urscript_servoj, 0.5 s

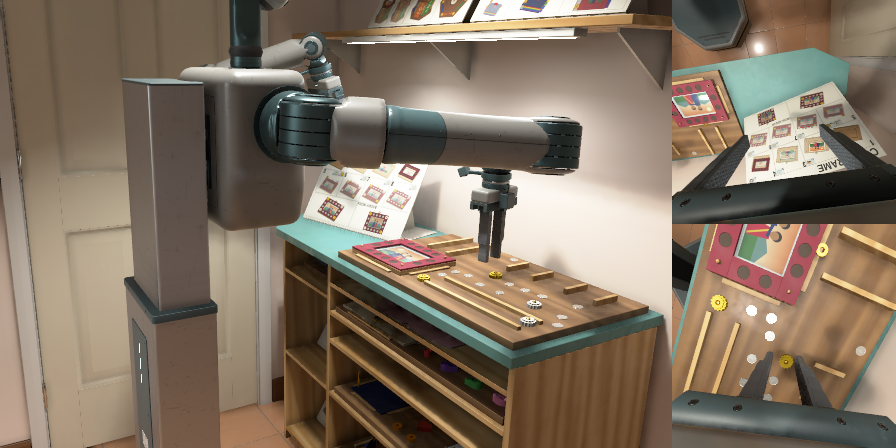R joints 87 26 -97 92 -93 82 -37, 633 -103 72, 0 1 -100, 97 23 0, 41. L joints 108 78 -85 117 93 -95 39, 525 465 314, 30 0 -95, 1 100 0, 128. Torso joints 754. Base. Camera -429 -1198 524, 48 84 -25, 87 -50 2
servoj([1.5112, 0.4558, -1.6854, 1.6139, -1.6275, 1.4272, -0.6422]) # right
rq_move(174) # right
servoj([1.8807, 1.3589, -1.4762, 2.0425, 1.6194, -1.6561, 0.6791]) # left
rq_move(0) # left
set_torso([0.754])
set_base([0.000, 0.000, 0.0000])

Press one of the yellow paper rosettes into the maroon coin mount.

servoj([1.4842, 0.4644, -1.6990, 1.5683, -1.6507, 1.4046, -0.7131]) # right
set_base([0.000, 0.000, 0.0002])
